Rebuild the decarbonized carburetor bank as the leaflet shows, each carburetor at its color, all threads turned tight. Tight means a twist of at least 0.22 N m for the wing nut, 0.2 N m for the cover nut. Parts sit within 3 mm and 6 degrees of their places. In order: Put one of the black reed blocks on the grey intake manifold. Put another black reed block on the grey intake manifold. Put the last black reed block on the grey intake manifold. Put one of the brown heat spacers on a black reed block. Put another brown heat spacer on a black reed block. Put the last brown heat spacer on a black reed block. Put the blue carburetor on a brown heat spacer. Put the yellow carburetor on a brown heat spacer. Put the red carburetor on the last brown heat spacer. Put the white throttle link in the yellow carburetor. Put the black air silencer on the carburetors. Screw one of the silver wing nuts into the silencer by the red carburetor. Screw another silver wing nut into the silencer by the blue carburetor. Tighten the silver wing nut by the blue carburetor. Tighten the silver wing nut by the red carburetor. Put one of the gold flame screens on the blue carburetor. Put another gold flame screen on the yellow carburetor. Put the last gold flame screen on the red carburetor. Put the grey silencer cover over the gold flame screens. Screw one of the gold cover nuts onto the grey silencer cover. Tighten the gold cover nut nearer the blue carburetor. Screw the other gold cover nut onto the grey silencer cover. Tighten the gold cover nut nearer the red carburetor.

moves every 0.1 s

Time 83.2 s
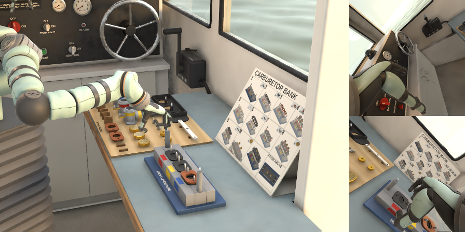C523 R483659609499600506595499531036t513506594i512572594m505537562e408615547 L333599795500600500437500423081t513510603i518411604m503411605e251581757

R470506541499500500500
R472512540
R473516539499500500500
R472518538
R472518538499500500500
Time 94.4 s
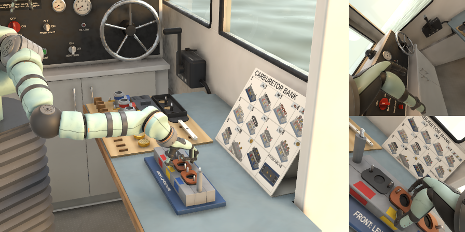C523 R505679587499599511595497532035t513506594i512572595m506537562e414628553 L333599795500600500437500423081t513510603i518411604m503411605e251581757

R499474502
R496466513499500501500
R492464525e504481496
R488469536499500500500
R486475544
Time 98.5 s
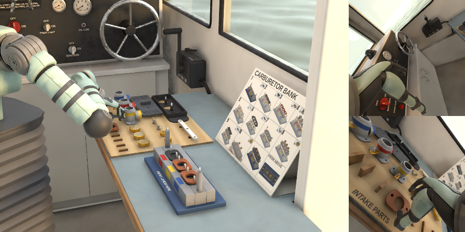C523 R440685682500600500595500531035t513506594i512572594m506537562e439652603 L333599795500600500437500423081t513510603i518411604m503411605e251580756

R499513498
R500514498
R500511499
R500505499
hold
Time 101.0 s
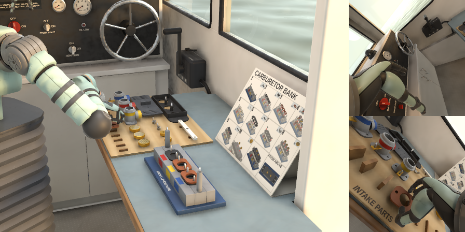C523 R440687681500600500595500531025t513513591i513566592m506537557e439651602 L333599795500600500437500423081t513510603i518411604m503411605e251580756

R524474482501500500500t500504499i500494498m500500499e515474479
R532476474t501505499m500500498e515463468
R536478469501500500500t501506499i501493498m500500498
R538479466502500500500
R537480465t500506499m500501498
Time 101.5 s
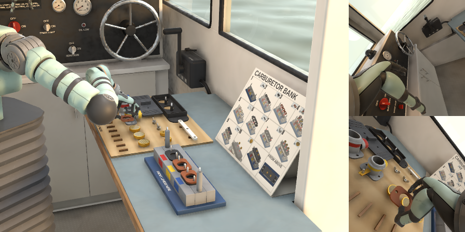C523 R458675667499600502595500531025t514513591i513566591m506537555e446630584 L333599795500600500436500423081t513510603i518411604m503411605e251580756

R535480464501500500500
R534479463
R532479463501501500500e486450471
R530480463502500501500e479469471
R529480461e474489471 Le500500500
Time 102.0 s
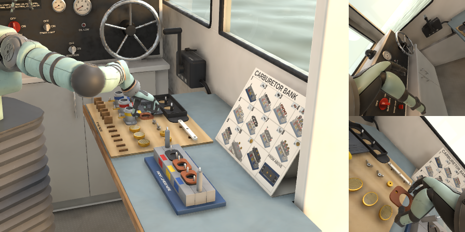C523 R476664647498600504595501532026t514513591i513566591m506538553e439603566 L333599795500600500436500423081t513510603i518411604m503411605e251580756

R529479458
R528479456501501499500
R526480455
R524486454501501500500
R523494454
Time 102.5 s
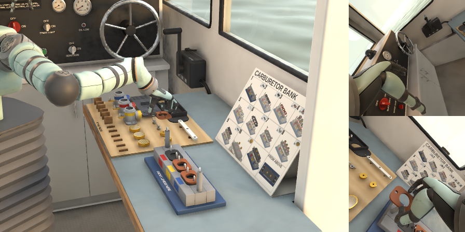C523 R491654623497600507595500531026t514513591i513566591m506538553e424606554 L333599795500600500437500423081t513510603i518411604m503411605e251580756

R520509457501500500500
R516523462
R510530473500500500500
R505531485
R502526493
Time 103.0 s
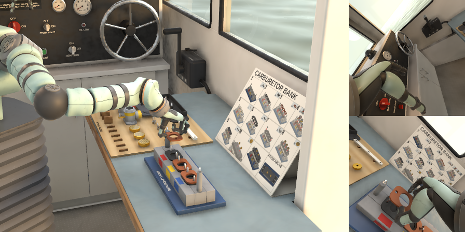C523 R499666605497600509595500531026t514513591i513566591m506538553e418614551 L333599795500600500437500423081t513510603i518411604m503411605e251580756

R500518498
R499509500
hold
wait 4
R499498500
hold
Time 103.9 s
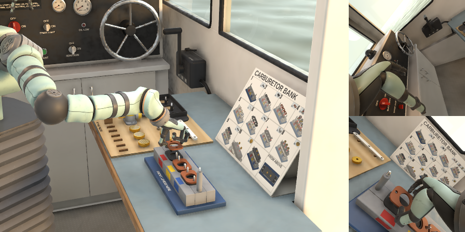C523 R499672605497600508595500531026t514513591i513566591m506538553e418617552 L333599795500600500437500423081t513510603i518411604m503411605e251580756

R499498500
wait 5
R500499499505499501500
R500501499509498502500
R499504499
R499506500500500500500
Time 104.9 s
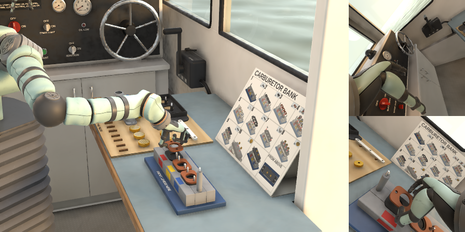C523 R499673605495599516594499533026t514513591i513566591m506538553e417619552 L333599795500600500437500423081t513510603i518411604m503411605e251580756

R499506500
R500506500
R499509500
R499511500
R499507499
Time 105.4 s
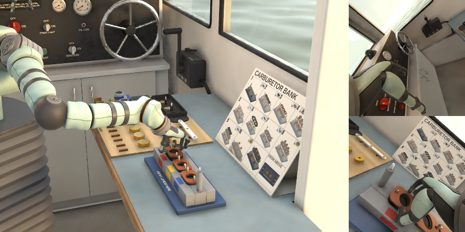C523 R499679605495599515594500533026t514513591i513566591m506538553e417622553 L333599795500600500437500423081t513510603i518411604m503411605e251580756

hold
hold
hold
Rt499503499i500497499
Rt500499500i500499500
Rt499499500i500501500
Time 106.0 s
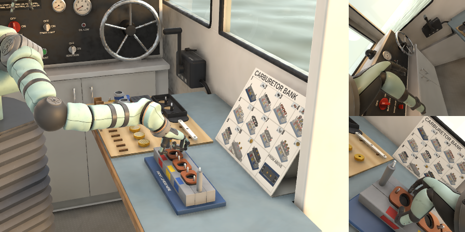C523 R499679605495599515594500533026t513513591i513566591m506538553e417622553 L333599795500600500437500423081t513510603i518411604m503411605e251580756

Rt500498500i500502500
Rt500497501i500504500m500500501
Rt500494503i500506503m500499504
Rm500499506
Rm500499506
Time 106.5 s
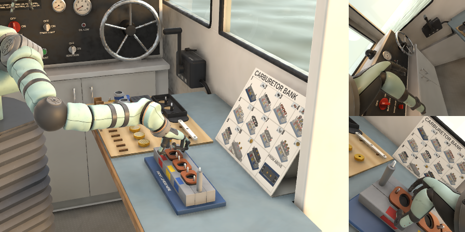C523 R499679605495599515594500533035t513507594i513572594m506537558e417622553 L333599795500600500437500423081t513510603i518411604m503411605e251580756

Rm500500505
hold
R500493500
R500484500
R499477500m500500501
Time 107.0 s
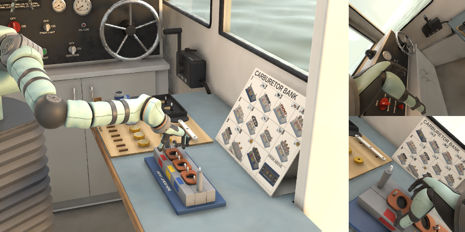C523 R499675605495599515594500533036t513506594i513572594m506537562e417621552 L333599795500600500437500423081t513510603i518411604m503411605e251580756

R499473500
R499477500
hold
hold
hold
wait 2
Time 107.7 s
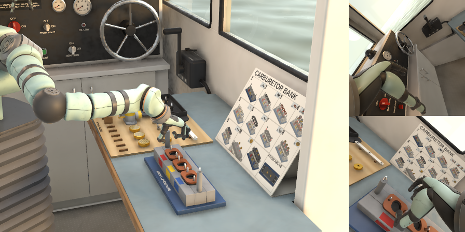C523 R499668605495599515594500533036t513506594i513572594m506537562e418616551 L333599795500600500437500423081t513510603i518411604m503411605e251580756

R499498499
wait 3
Rt500500501i499501502
Rt500497505i500505507m499501510
Rt501492509i502511510m498509527
Rt501487508i504513507m498533539
Rt502487504i505510502m499550531
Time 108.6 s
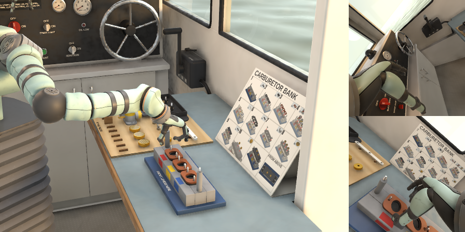C523 R499668605495599515594500533054t514498602i515584604m504545590e417616551 L333599795500600500437500423081t513510603i518411604m503411605e251580756

Rt499492501i503505500m500538515
Rm500522502
Rm500510500
hold
Rt500499500m500504500
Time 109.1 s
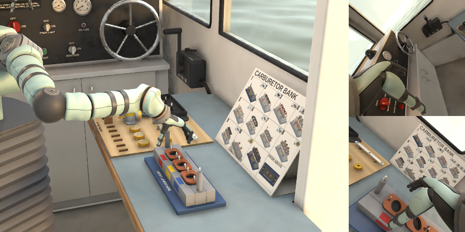C523 R499668605495599515594500533080t513490603i518590604m503588605e417616551 L333599795500600500437500423081t513510603i518411604m503411605e251580756

hold
hold
R497490507t500504501i500492501m500496500
R493480516499500499500t500509501i500486501m500490500
R488472525t500513501i500485501m500488500
R485469532i500489500m500488500
